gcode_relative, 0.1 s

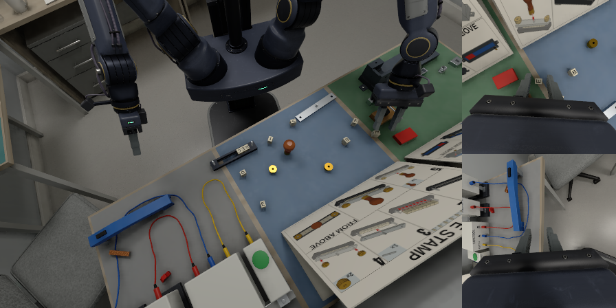R 397 -383 130, 53 -24 -81, -82 -37 -43, 32. L 476 353 70, 48 -14 -87, -29 -96 0, 32. Camera 734 -87 705, -40 -3 -92, 18 98 -12

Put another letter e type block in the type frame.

T2 G91 G1 X-0.3 Y-0.7 Z-1.8
